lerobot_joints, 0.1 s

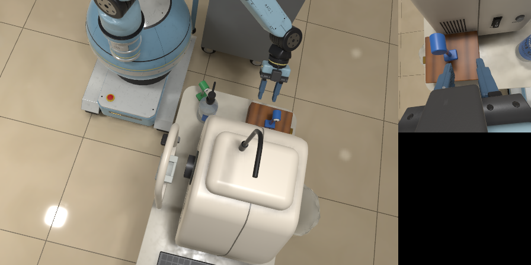R joints -73 30 11 106 -60 54 120, 392 626 171, 64 5 -76, 7 -100 0, 41. Camera 997 399 1355, -32 2 -95, -23 97 9
{"j1.pos": -73.4, "j2.pos": 29.8, "j3.pos": 11.0, "j4.pos": 106.1, "j5.pos": -60.3, "j6.pos": 54.0, "j7.pos": 120.3, "grip.pos": 44}

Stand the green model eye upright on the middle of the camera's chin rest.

{"j1.pos": -75.4, "j2.pos": 28.6, "j3.pos": 11.0, "j4.pos": 113.6, "j5.pos": -64.0, "j6.pos": 55.0, "j7.pos": 129.0, "grip.pos": 43}
